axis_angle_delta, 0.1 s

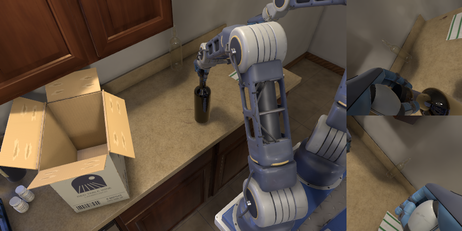R 680 -341 423, 0 0 -100, 100 -7 0, 0, tips 17 37 67, 15 40 104, 5 37 63, -8 33 56. L 739 -124 305, 0 0 -100, -93 36 0, 21, tips 13 -22 104, 21 -56 105, 3 -56 105, -8 -35 48. Camera 128 450 995, 56 -37 -75, -61 -79 -7

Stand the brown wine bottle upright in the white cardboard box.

right position: 0.0 0.0 0.0; thumb: 0.1 0.1 0.0; index: 0.0 0.1 0.0; middle: 0.0 0.0 0.0; ring: 0.0 0.0 0.0
left position: 0.0 0.0 0.4; gripper: 0.7; thumb: 0.3 -3.1 -1.4; index: -0.3 1.8 -0.7; middle: 0.1 1.6 -0.7; ring: 0.0 -0.1 -0.1
